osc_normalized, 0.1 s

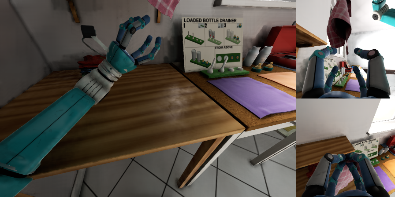R 491 -127 1324, 86 -32 -38, -50 -58 -64, 5, tips 0 -10 121, 10 0 121, 0 9 121, -6 0 120. L 467 -76 980, 18 -77 62, -78 26 56, 59, tips 0 36 123, 36 0 123, 0 -36 123, -36 0 123. Base. Head -11 37. Camera 162 -17 996, 78 -16 -60, -20 -98 0

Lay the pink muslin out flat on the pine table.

[0.001, 0.000, 0.003, -0.008, -0.005, 0.000, 1.00, 0.000, 0.000, 0.000, 0.000, 0.000, 0.000, 0.000, 0.000, 0.000, 0.000, 0.000, 0.000, -0.007, -0.017, 0.010, -0.012, -0.008, 0.002, 0.07, 0.000, 0.000, 0.000, 0.000, 0.000, 0.000, 0.000, 0.000, 0.000, 0.000, 0.000, 0.000, 0.000, 0.000, 0.000, 0.000, 0.000]
